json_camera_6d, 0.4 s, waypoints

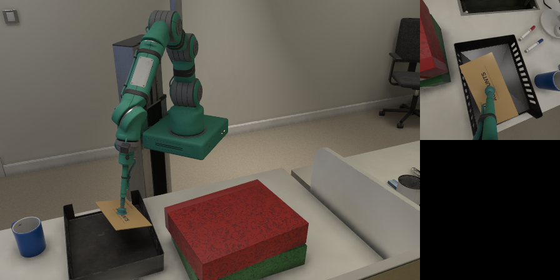R -275 229 1182, -12 98 18, -95 -6 -32, 0. Camera 824, -1 -89 -45
{"arm": {"position": [-0.275, 0.229, 1.182], "rotation": [0.302, 0.208, -0.930, -0.946, -0.055, -0.320], "gripper": 0.000}}

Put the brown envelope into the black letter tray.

{"arm": {"position": [-0.303, 0.291, 1.178], "rotation": [0.151, 0.355, -0.923, -0.981, -0.060, -0.184], "gripper": 0.000}}
